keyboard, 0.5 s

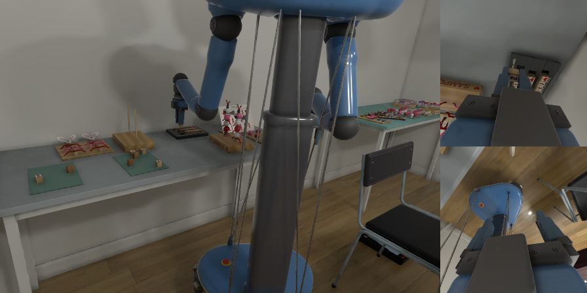R 437 419 1306, 0 100 0, 100 0 8, 94. L -197 411 1513, -1 100 2, -55 -2 83, 23. Base. Camera 512, 2 34 94, 100 -6 0

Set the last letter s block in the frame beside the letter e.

L> d9 f35 w36 k1 e1 l1 x6
